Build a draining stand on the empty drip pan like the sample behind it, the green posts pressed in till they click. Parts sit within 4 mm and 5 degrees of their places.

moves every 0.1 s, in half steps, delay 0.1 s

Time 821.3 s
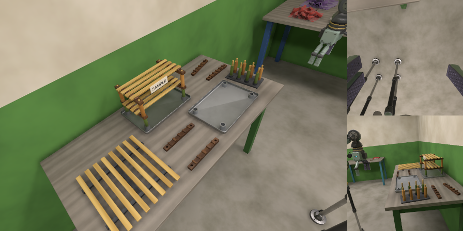C546 R662633456500600500579500562120e732594404

hold
R489504507500498500500
R470510521500494500500
R449518536500488500500
R432524548500484500460e443508557
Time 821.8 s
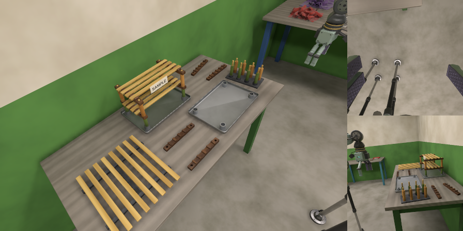C546 R655635461500600500575500566120e727596410

R421528555500482500460e431508560
R414530561500480500460e422512561
R412532563502478500460e419518559
R412530561502480500460e415518553
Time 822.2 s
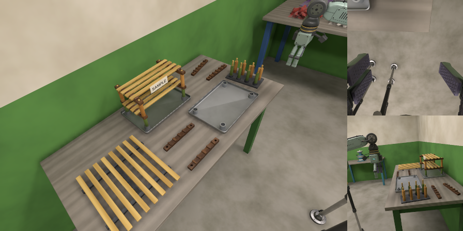C546 R638642473500600499565500576094e710598424

R410530560502480500460e409522548
R414530561502480500460e406522542
R414532563502480502460e403522536
R410532562502478502467e395522529
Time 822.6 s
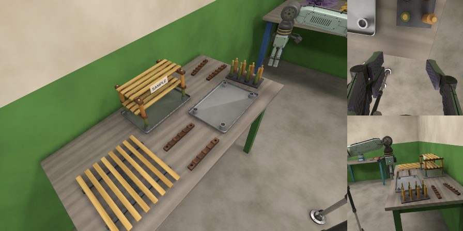C546 R618648487500600499553501585057e689603433

R414530561504480500500e392522523
R423526556504482500500e396522513
R436524545502484500500e409522504
R451520536502488502500e426514500
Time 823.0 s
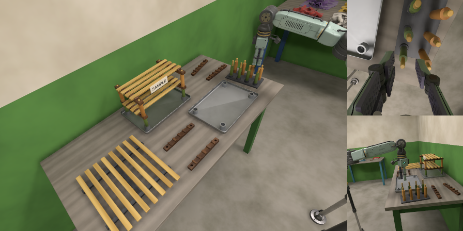C546 R603654497501600499541501591033e670607437

R470514523
R489504511504498500500
hold
hold
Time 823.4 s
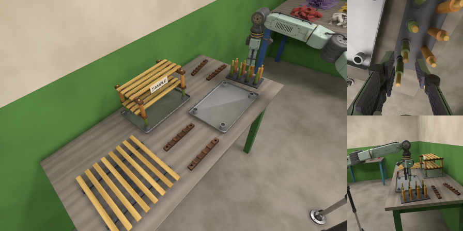C546 R598656501500600500537500593033e659609437

R500504500
R500530500
R502558500
R502580500
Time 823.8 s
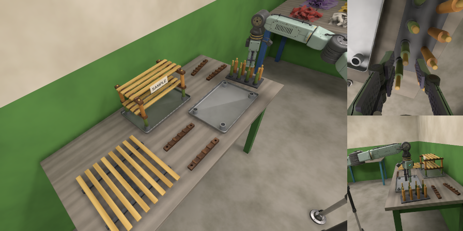C546 R598660501500600500537500593033e660610437

R500586500
R498570500e508532505
R500548500e506520503
R500522500e504510500
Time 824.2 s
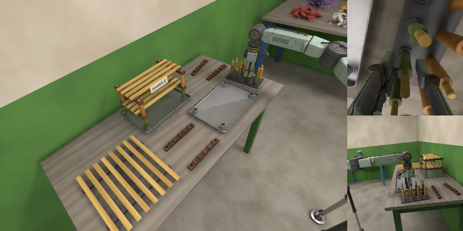C546 R598677501500600500537500593033e662619438

R500508500e498502502
hold
R500500500500500500467
hold
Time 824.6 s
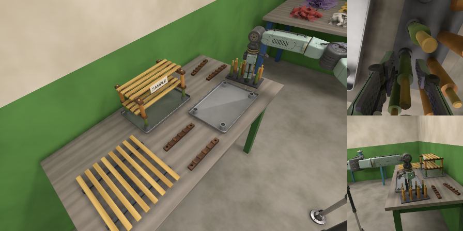C546 R598679501500600500537500593033e663620439

hold
hold
hold
hold
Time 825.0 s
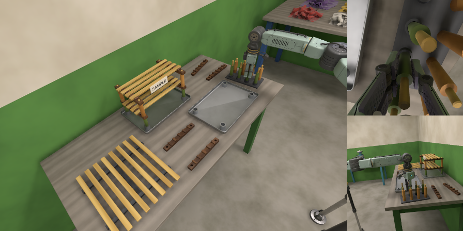C546 R598679502500600500537500593018e663620439

hold
hold
hold
hold
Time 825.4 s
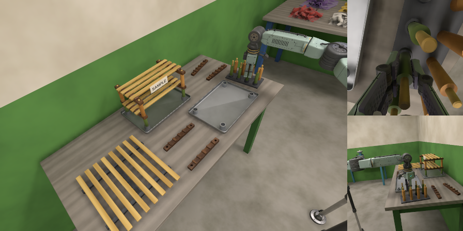C546 R598679502500600500537500593018e663620439

R500476500
R498452496
R486442475500498500500
R472444451500496500500
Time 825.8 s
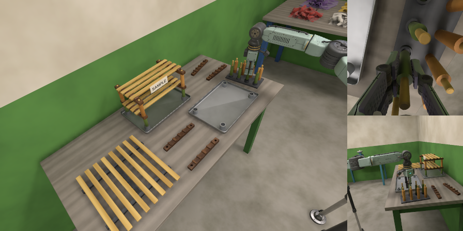C546 R597670499500600500537500593018e663616438

R458462428500496500500e512474497
R449484413498496500500e508480497
R444498405498494500500e502492498
R442502405498494500500e492498499
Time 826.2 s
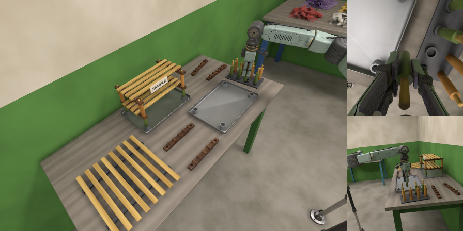C546 R588665484500600501534499594018e665612438

R444502405498496500500e486498499
R444502405498496502500e480494498
R444502405498494502500e478492496
R444502405498494500500
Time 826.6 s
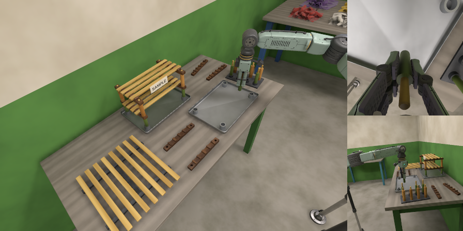C546 R574666461500600500530500595018e661611437

R444502405500494500500
R444502407500496500500
R446502407498496500500e451498492
R446502407498494500500e451492488
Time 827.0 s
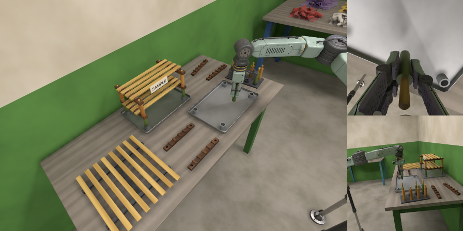C546 R562666440500600500527500596018e652611436

R444502405500494500500e445494485
R446502409500496500500e443498483
R449500413500496502500e443496481
R455502422500494502500e449498482
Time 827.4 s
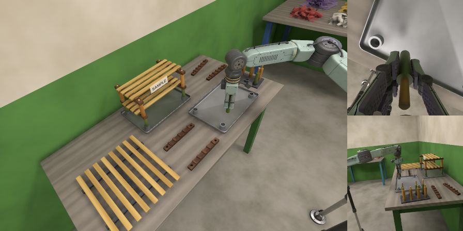C546 R551667422500600500523500597018e642610433

R465500439e457500484
R474500454498498500500e467504487
R486500477e483502492
R495500494
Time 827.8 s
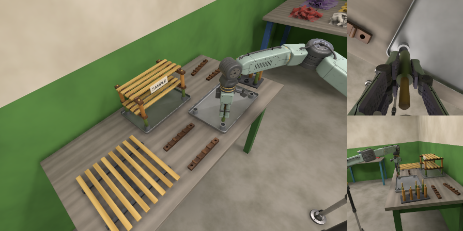C546 R544667409500600500521500598018e633610429

hold
hold
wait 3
R504516500
R506532501
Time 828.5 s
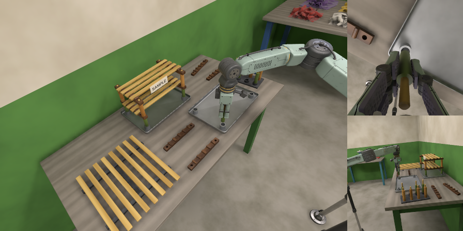C546 R544668409500600500521500598018e632610429

R504534500
R502526500
R500524500
R500528500
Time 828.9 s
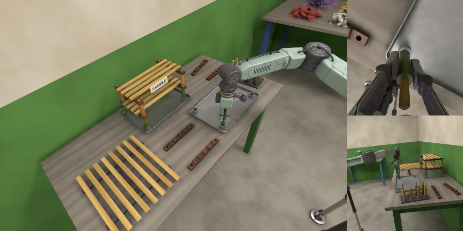C546 R544675409500600500521500598018e633614430

R500526498e498504500
R500524498
R500522500
R502524500
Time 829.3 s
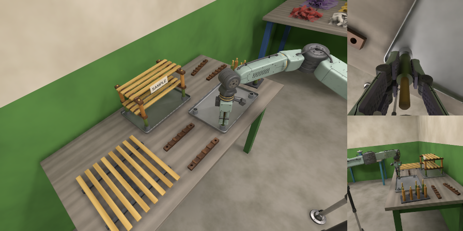C546 R544679409500600500521500598018e632615430

R500524500
hold
hold
R500520500
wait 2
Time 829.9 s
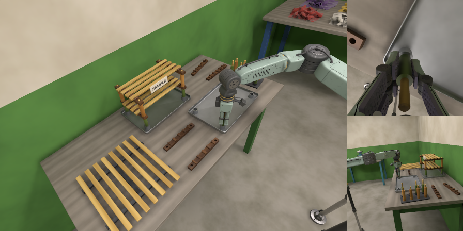C546 R545679409500600500521500598017e632616430

R500512500
R500504500
R500500500
R500496500
R500494500
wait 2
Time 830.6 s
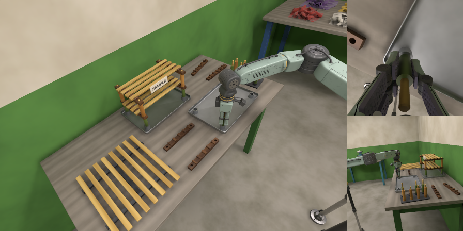C546 R545679409500600500521500598017e633616430

R500494500500500500513
hold
hold
hold
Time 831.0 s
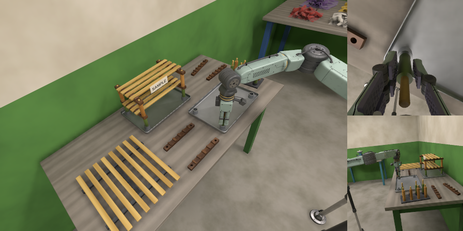C546 R545678409500600500521500598029e633615430

hold
hold
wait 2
R500480500
R500454500500500500503
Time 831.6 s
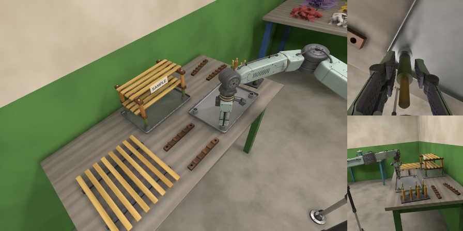C546 R545678409500600500521500598031e633615430

R500428500e503464494
R504416502e503456492
R515420511e516458497
R534434525e536466505
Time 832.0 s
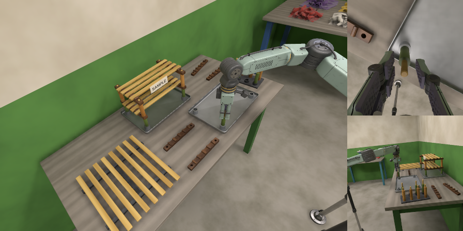C546 R545662410500600500521500598034e634606429

R559462541e561482517
R578488555e580496525
R583500559e588504526
R585502562e589504520
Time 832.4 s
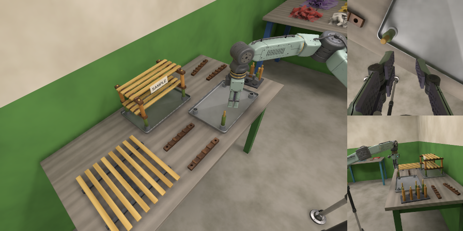C546 R559655420500600500521500598034e651604434

R585500562e589502514
R587500560e587506510
R585500560e586508505
R585502562e586506500
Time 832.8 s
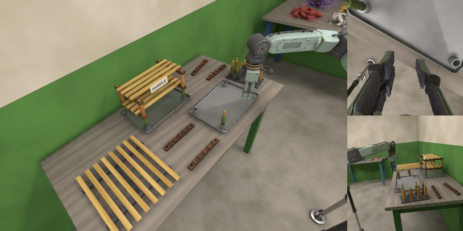C546 R576655431499600500521500598034e666605436

R585502562e581506495
R587500562e579510493
R585500560e573510490
R585502560e569506486
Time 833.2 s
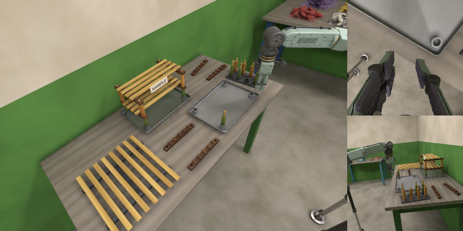C546 R595655445500600500521500598034e684607435

R587502562e568510484
R585500560e560510483
R585500560e558508481
R585500562e552506480
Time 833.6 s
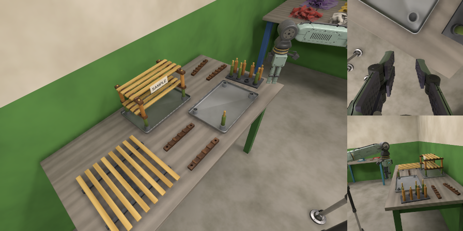C546 R616656460500600500521500598034e702610431

R587500562e550504478
R585502560e544508480
R585502560e538506481
R583500559e534508483
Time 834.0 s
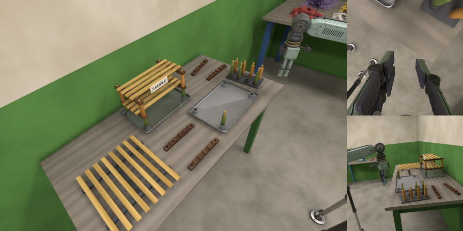C546 R635656473500600500521501598034e712611426

R578500555e525504486
R570500550e519502490
R557500541e515502491
R540502528e508502495
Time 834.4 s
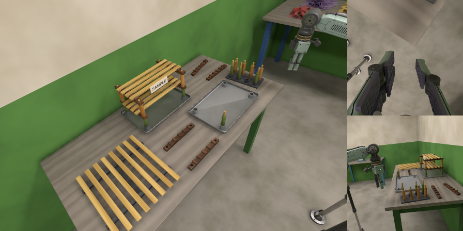C546 R652656485500600500521500598034e717612424

R519502514
R506500505
hold
hold
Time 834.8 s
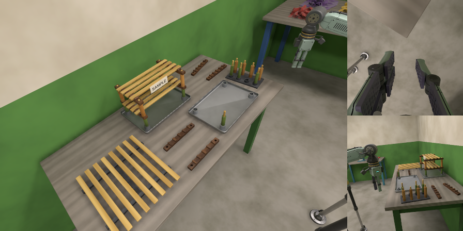C546 R656656487500600500521500598034e717612424

B502502500
B509506500
R498500500 B519513500
B530520501
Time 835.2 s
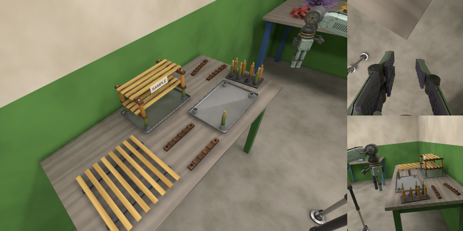C546 R651656489500600500521500598034e713612425

B538525501
B545530501
B550533501
B552535501
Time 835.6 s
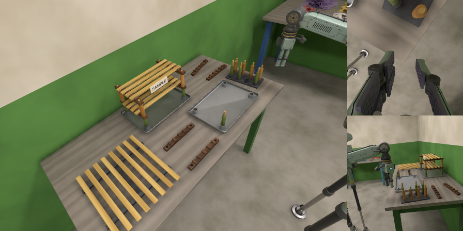C546 R629656496500600500520500598034e691612432

B553536501
B551535501
B549533501
B544529501
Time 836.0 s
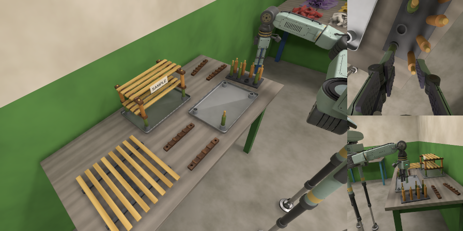C546 R605656503500600500520500598034e670612439

B538525501
B529519501
B520514500
B510507500
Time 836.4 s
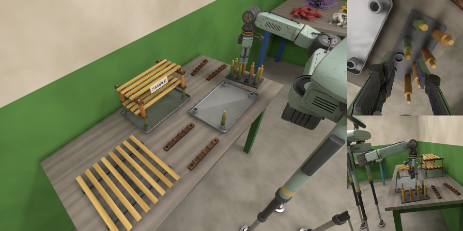C546 R587656509501600500520500598034e650612445

hold
hold
hold
hold
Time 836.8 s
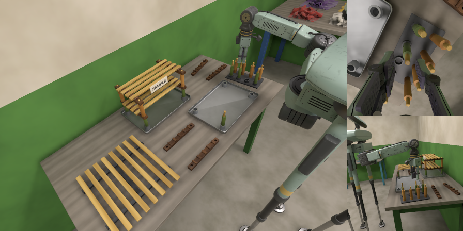C546 R586656509500600500520500598034e647612446

hold
hold
R506530503
R509562507
R509582507e512542499
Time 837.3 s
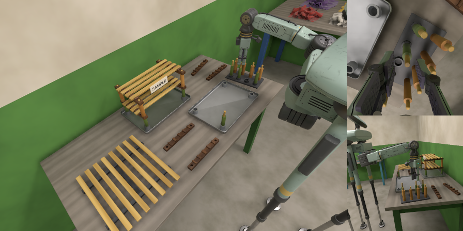C546 R586660509500600500520500598034e648614446

R504586502e510540499
R502572498e506534501
R500548498e506524497
R500522500
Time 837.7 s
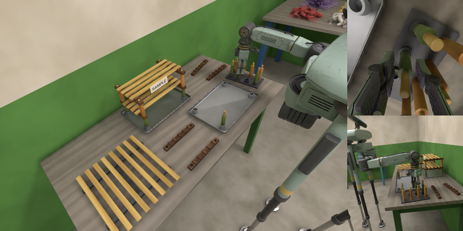C546 R587677510500600500520500598034e650623446

hold
hold
R500500500500500500466
hold
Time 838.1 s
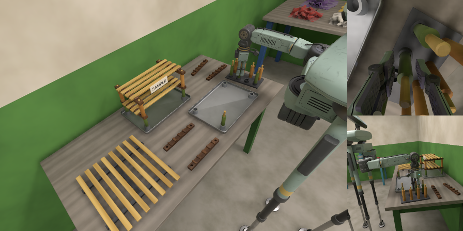C546 R587679510500600500520500598033e650624446

hold
hold
hold
hold
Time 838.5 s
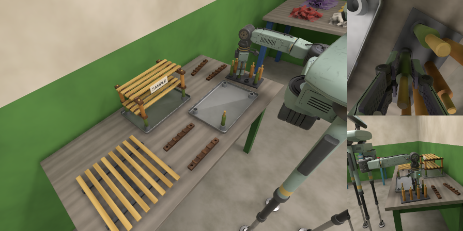C546 R587679510500600500520500598018e650624446

hold
hold
hold
hold
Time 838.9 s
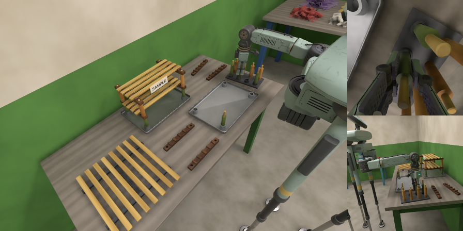C546 R587679510500600500520500598018e650624446

R500478500
R496454498
R481442482
R461446464500498500500e494470501
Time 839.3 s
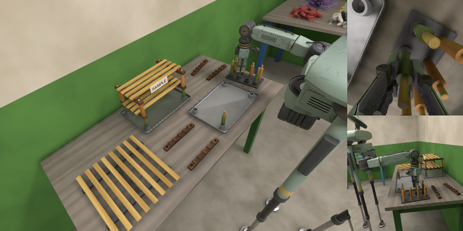C546 R585671508500600500520500598018e650621446

R440462447500496500500e488472505
R428484433498494500500e483486509
R422498429498494500500e479496512
R420500429e477498514
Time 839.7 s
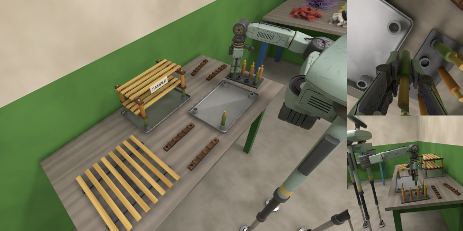C546 R573665497501600500517500599018e647617447

R422502429500496502500e468498517
R420502427500494502500e464500519
R424502429498494500500e458496520
R420502427498494500500e452494522
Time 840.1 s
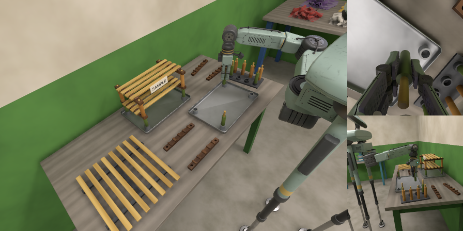C546 R555666481500600501513499599018e641616450

R422502429e446492521
R420502429500496502500e442496521
R420502429500494502500e434496520
R422502429498494500500e428496520
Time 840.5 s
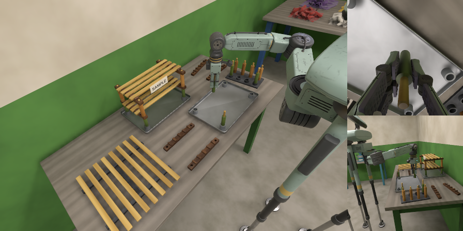C546 R537666465500600500509500600018e629614455

R422502427498494500500e422496517
R424502429e421496513
R429502436500496502500e425492508
R435502442500496502500e431492504
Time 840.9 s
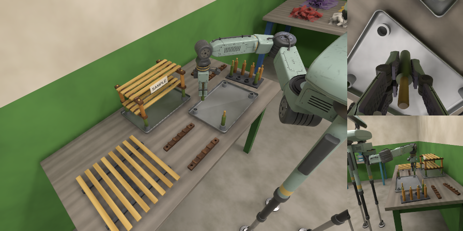C546 R518667447501600500505500600018e608613459

R450500453500496502500
R463500465
R479500482500498500500
hold
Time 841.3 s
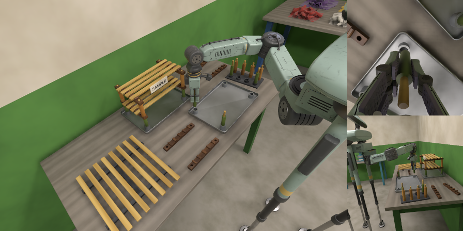C546 R510667440500600500503500600018e599612459

hold
hold
hold
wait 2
R504516498498500500500
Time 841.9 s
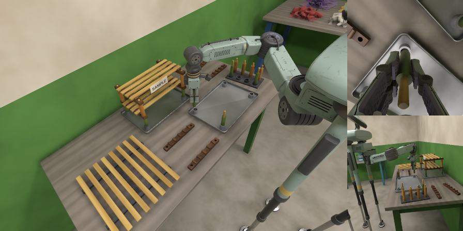C546 R510667440500600500503500600018e598612459

R508530499
R508530499
R504524498
R500526500
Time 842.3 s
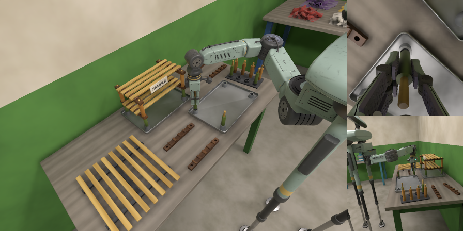C546 R511672440500600499503501600018e599615460

R500528500e504512502
R500526500e500506500
R500522500
R500522500
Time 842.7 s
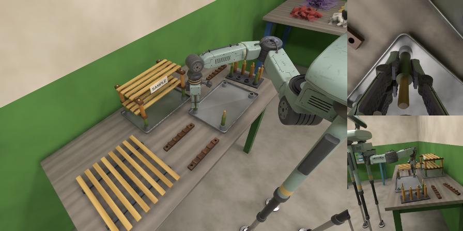C546 R511678440500600499503501600018e599618460

R500522500
R500524500
hold
hold
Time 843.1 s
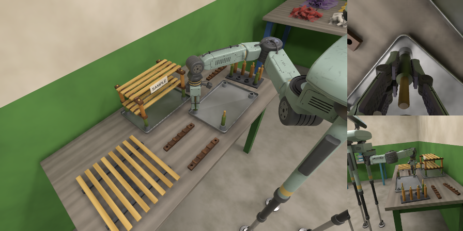C546 R511679440500600499503501600018e599619460

hold
hold
R500510500
R500504500
R500498500
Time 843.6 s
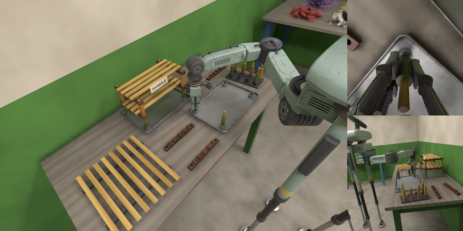C546 R511680440500600499503501600018e599619460

R500496500
R500494500
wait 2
R500494500500500500513
hold
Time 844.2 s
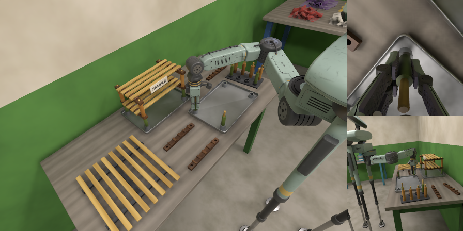C546 R511680440500600499503501600018e599619460

hold
hold
hold
hold
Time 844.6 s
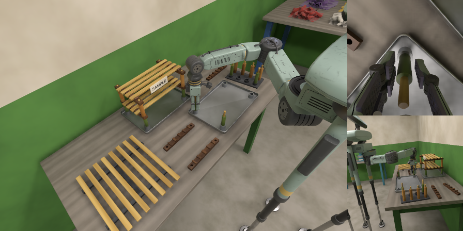C546 R511679440500600499503501600031e599619460

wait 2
R500480500
R500454500502500500503e500474498
R500430500e499456494
R504416502
